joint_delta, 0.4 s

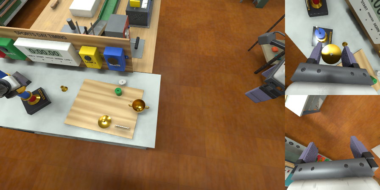R joints 95 67 -77 118 -81 100 3, 440 -329 1294, 6 6 -100, 75 -66 1, 94. L joints 68 91 -88 105 47 -54 -103, 445 631 1099, 45 40 -80, 69 -73 2, 56. Torso joints 499. Base. Camera 220 6 1626, 42 4 -91, 10 -99 0

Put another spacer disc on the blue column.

L499497524391551551384490 B500500500
